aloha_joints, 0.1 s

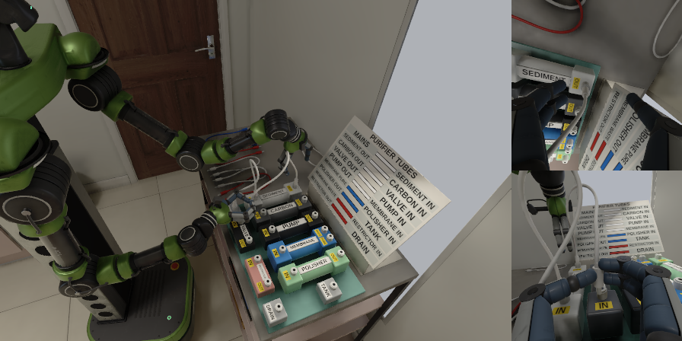R joints -9 -14 119 82 -44 12, 568 -58 999, 97 21 13, 22 -98 0, 3, tips 0 -8 124, 12 10 130, -12 13 131. L joints -16 46 81 -30 -88 -145, 742 92 1016, 13 3 -99, 88 46 13, 86, tips 0 52 145, 12 -51 146, -12 -50 147. Torso joints 549. Base. Camera 508 -685 1757, 8 71 -70, 100 -10 1
[-0.288, 0.799, 1.408, -0.520, -1.533, -2.529, 0.68, 0.000, 0.052, 0.145, 0.012, -0.051, 0.146, -0.012, -0.050, 0.147, -0.160, -0.237, 2.075, 1.432, -0.764, 0.203, 0.02, 0.000, -0.008, 0.124, 0.012, 0.010, 0.130, -0.012, 0.013, 0.131, 0.549, 0.000, 0.000, 0.000]

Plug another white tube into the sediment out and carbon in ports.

[-0.286, 0.866, 1.427, -0.520, -1.609, -2.574, 0.68, 0.000, 0.052, 0.145, 0.012, -0.052, 0.146, -0.012, -0.051, 0.147, -0.120, -0.154, 1.981, 1.504, -0.846, 0.131, 0.00, 0.000, 0.009, 0.111, 0.012, -0.007, 0.118, -0.012, -0.007, 0.118, 0.549, 0.000, 0.000, 0.000]
